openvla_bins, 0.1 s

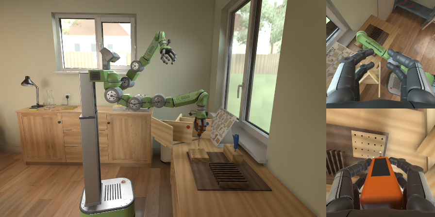R 271 157 1395, -2 98 20, -17 -20 96, 35, tips 17 -25 145, 18 25 145, -18 26 146, -18 -24 145. L 53 -354 1399, 31 87 -39, -86 9 -49, 30, tips 18 22 147, 18 -23 147, -18 -23 146, -18 23 146. Base. Camera 1362, 1 -98 -20

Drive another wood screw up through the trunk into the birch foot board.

128 129 129 128 128 128 40 128 128 128 128 128 128 128 128 128 128 128 128 128 128 128 128 128 128 61 128 128 128 128 128 128 128 128 128 128 128 128 128 128 128
